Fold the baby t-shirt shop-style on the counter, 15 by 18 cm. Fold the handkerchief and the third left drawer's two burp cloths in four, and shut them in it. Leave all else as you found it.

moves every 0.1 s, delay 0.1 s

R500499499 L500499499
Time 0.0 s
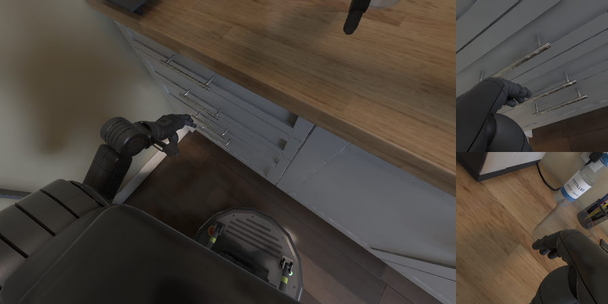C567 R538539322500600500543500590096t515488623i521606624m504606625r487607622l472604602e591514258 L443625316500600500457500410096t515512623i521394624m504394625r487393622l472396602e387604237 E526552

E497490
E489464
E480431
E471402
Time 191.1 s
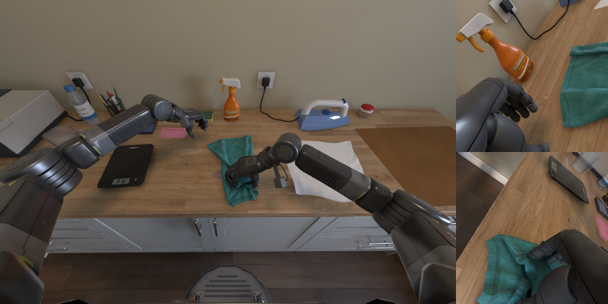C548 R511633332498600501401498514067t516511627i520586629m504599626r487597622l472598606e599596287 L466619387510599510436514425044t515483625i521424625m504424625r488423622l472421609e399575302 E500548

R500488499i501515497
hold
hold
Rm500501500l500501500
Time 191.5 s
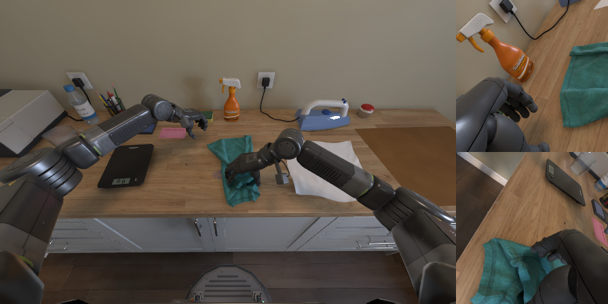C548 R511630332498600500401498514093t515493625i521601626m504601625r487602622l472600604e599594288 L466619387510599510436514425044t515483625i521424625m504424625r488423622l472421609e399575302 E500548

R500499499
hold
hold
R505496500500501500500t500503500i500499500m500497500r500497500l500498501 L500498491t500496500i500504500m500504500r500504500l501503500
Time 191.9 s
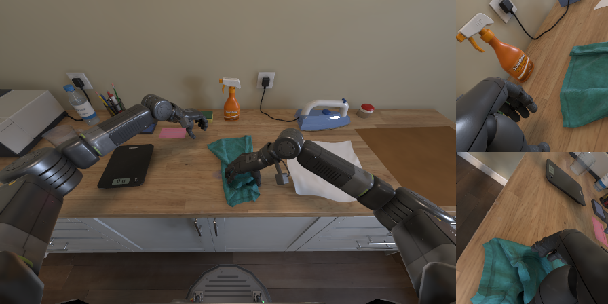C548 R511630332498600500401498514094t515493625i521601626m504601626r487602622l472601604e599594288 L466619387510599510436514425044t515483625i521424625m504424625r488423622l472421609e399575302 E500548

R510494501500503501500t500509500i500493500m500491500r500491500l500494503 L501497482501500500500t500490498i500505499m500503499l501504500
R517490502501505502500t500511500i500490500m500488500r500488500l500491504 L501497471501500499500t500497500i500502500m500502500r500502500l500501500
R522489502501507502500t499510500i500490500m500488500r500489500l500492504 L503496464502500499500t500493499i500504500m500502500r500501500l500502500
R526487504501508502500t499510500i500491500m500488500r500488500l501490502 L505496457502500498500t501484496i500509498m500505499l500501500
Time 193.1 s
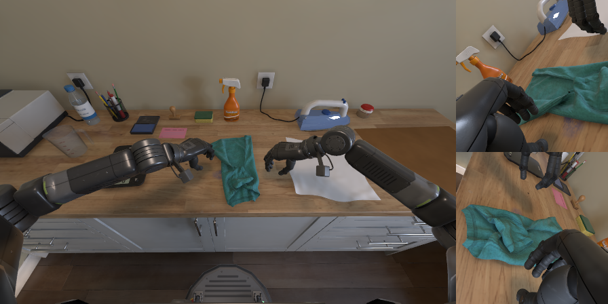C548 R542623341490599505410488543021t515528624i521564625m504563625r487564622l472567609e618586271 L480619343519595523439530427035t515478624i521428625m504428625r488427622l473425609e383586283 E500548

R526499509501506502500t500503500i500497500 L530505473505500496500
R520499508501505502500i500499500m499500500 L525505480504500497500
R514499505501504501500t501509498i500495498m500497499 L518504486503500498500
R507499503t500502500i500499500m500499500 L509502492
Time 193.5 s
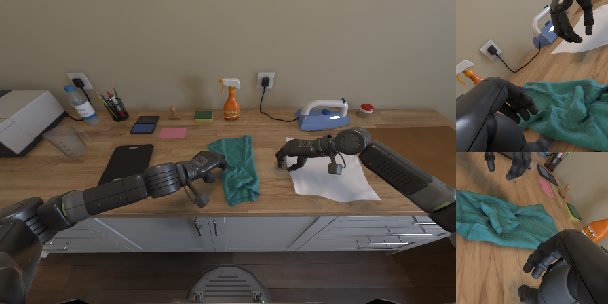C548 R550623344488599507414486549014t515532624i521561625m504561625r487562622l472564609e620585267 L490621334524593529440537429035t515478624i521428625m504428625r488427622l473425609e388595282 E500548

Rt501507498i500496499m500498499
Rt499497501i500502501m500501501
R499499499 L499499500
Rt499496501
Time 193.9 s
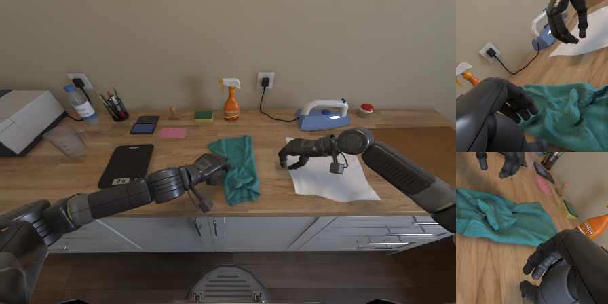C548 R551623345488599507414486550012t515534624i521560625m504561626r487562622l472564609e621584267 L491622334524593529440537429035t515478624i521428625m504428625r488427622l473425609e389596282 E500548

Rm500501500
hold
R498499499
hold
hold
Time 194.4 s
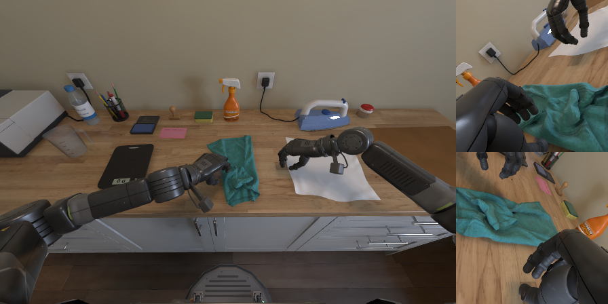C548 R551623345488599507414486550014t515532624i521561626m504562626r487562622l472564609e621584267 L491622334524593529440537429035t515478624i521428625m504428625r488427622l473425609e389596282 E500548

hold
L502500501499498500500t500503500i500497500m500497500r500498500l500497500
L505499502498496501500t500509500i500491500m500491500r500492500l500492500
L510499504496492501500t500514500i500486500m500486500r500487500l500487500
L513499506495490502500t500517500i500484500m500484500r500484500l500485498
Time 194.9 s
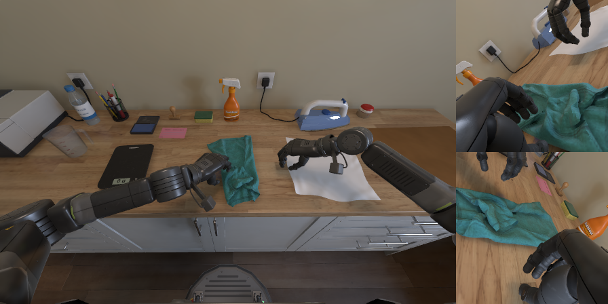C548 R551623345488599507414486550014t515532624i521561626m504562626r487562622l472564609e621584267 L492622334522593528443535426046t515483624i521422625m504422625r488422622l472419610e393598284 E500548

L516500508494488503500t500517500i500484500m500484500r500484500l500487496
L517500508494486503500l500492497
L516500508494485503500
L515500507494486503500e537504519
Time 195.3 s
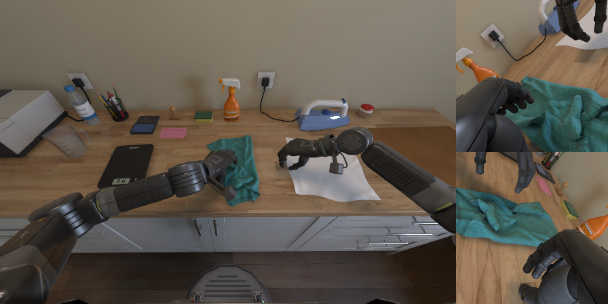C548 R551623345488599507414486550014t515532624i521561626m504562626r487562622l472564609e620584267 L499622337514596523456527414083t515502624i521404626m504404625r488404622l473405607e407602291 E500548

L514500507494486503500e536501518
L514501506493486503500
L513500506493486503500
L512501506494486503500
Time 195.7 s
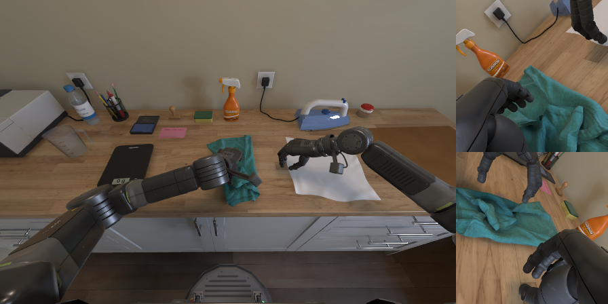C548 R551623345488599507414486550014t515532624i521561626m504562626r487562622l472564609e620584267 L504622340507598517471518406084t515503624i521404626m504404625r488404622l472403606e417602296 E500548

L511504506494486502500
L511507506494485501500
L510510506493485500500
L509513505493486500500
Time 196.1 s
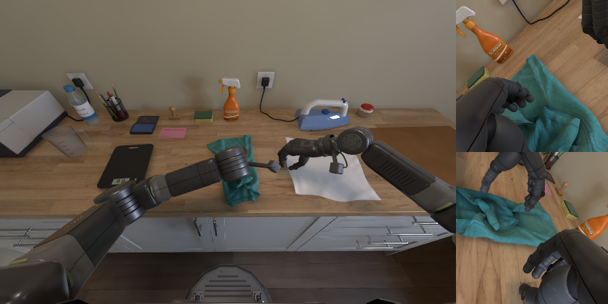C548 R551623345488599507414486550014t515532624i521561626m504562626r487562622l472564609e620584267 L509625343501600507493507401084t515503624i521404626m504404625r488404622l472403606e433603299 E500548

L505517504495488500500
L502519502497491501500
L500520500498495501500
L499517499
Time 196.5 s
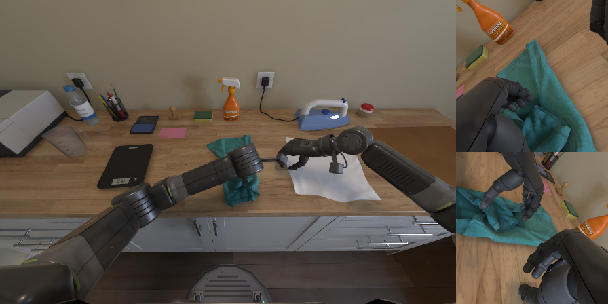C548 R551623345488599507414486550014t515532624i521561626m504562626r487562622l472564609e620584267 L511632344500600500508500400084t515503624i521404626m504404625r488404622l472403606e439606298 E500548

L499510499
hold
hold
hold
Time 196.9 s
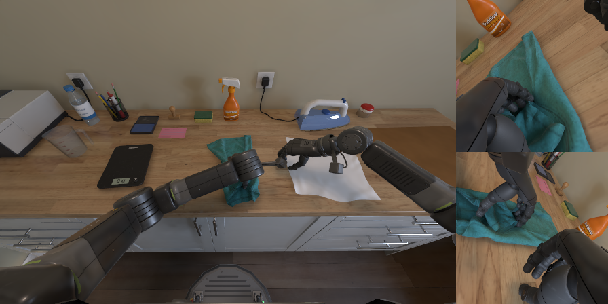C548 R551623345488599507414486550014t515532624i521561626m504562626r487562622l472564609e620584267 L511636344500600500508500400084t515503624i521404626m504404625r488404622l472403606e439607297 E500548

hold
Lt500494500i500504500m500505500r500504500l500504502
hold
Lt500494500i500504500m500505500r500504500l500504502
Lt500494500i500504500m500505500r500504500l500504501
Lt500494500i500504500m500505500r500504500l500504501
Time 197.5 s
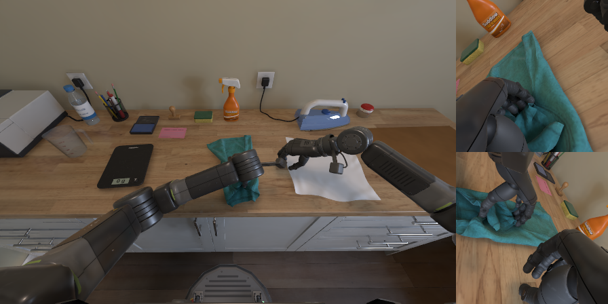C548 R551623345488599507414486550014t515532624i521561626m504562626r487562622l472564609e620584267 L511636344500600500508500400072t515496624i521409626m504410625r488408622l472409609e439607297 E500548

Lt500494500i500504500m500505500r500504500l500505501
Lt500495500i500505500m500505500r500504500l500502500
Lt500495500m500505500r500504500l500500499
Lt500495500i500505500m500505500r500505500l499498498
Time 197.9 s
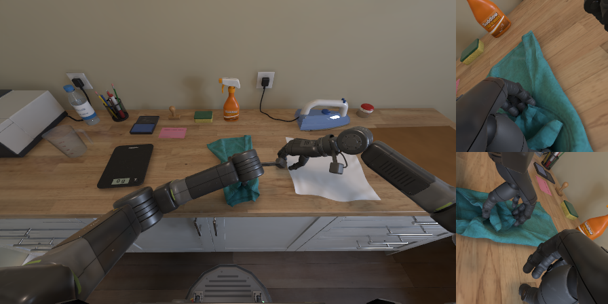C548 R551623345488599507414486550014t515532624i521561626m504562626r487562622l472564609e620584267 L511636344500600500508500400059t515489624i521414625m504416625r488414622l473417611e439607297 E500548

Lt500496500i500505500m500505500r500505500
Lt500496500i500505500m500505500r500505500
Lt500496500i500505500m500505500r500505500l500503499
Lt500496500i500505500m500505500r500505500l500506500
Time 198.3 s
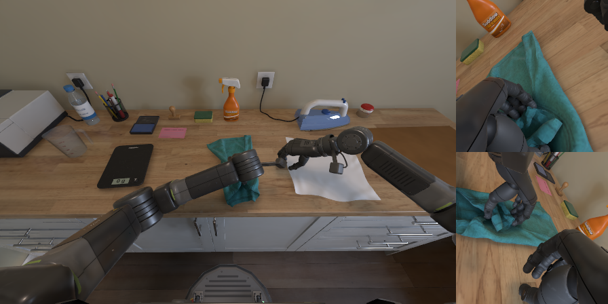C548 R551623345488599507414486550014t515532624i521561626m504562626r487562622l472564609e620584267 L511636344500600500508500400048t515484624i521420625m504423625r488420622l472416609e439607297 E500548

Lt500497500i500505500m500505500r500505500l500506500
Lt500497500i500505500m500505500r500505500l500506500
Lt500497500i500505500m500505500r500506500l500506500
Lt500496500i500505500m500505500r500506500l500506500
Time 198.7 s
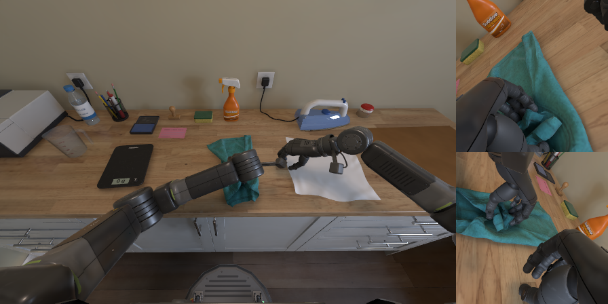C548 R551623345488599507414486550014t515532624i521561626m504562626r487562622l472564609e620584267 L511636344500600500508500400039t515481624i521426626m504428625r488425622l472423609e439607297 E500548

Li500505500m500505500r500506500l500506500
Lt500496500i500506500m500505500r500506500l500506500
Lt500496500i500506500m500505500r500506500l500505500
Lt500496500i500506500m500505500r500506500l500505500
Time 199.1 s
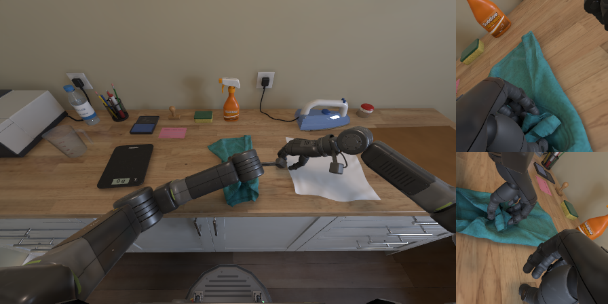C548 R551623345488599507414486550014t515532624i521561626m504562626r487562622l472564609e620584267 L511636344500600500508500400027t515476624i521434626m504435625r488434622l472432609e439607297 E500548

Lt500496500i500506500m500505500r500506500l500505500
Lt500496500i500506500m500505500r500506500l500505500
Lt500495500i500506500m500505500r500506499l500505500
Lt500495500i500506500m500505500r500506499l500505500
